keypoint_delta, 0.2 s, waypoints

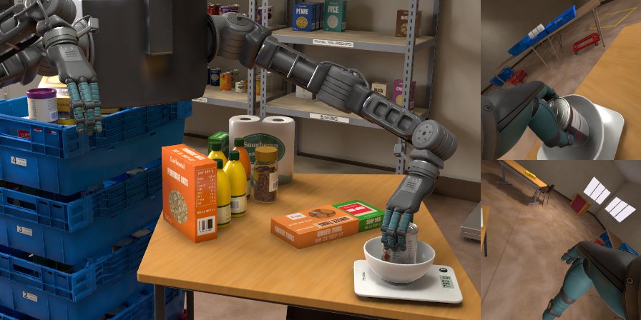R -286 323 1286, 0 100 0, 52 0 -85, 96, tips 15 -12 123, 21 106 124, 4 106 125, -13 107 122. L 343 605 1400, 1 100 2, 64 -2 77, 61, tips 16 -10 124, 22 -85 125, 5 -86 125, -12 -79 122. Base. Camera 717, 0 30 96, 100 -1 0

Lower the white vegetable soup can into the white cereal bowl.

R500500500 L498506500491501489509500512t503445480i498535492m500520495r500507499 B500500500
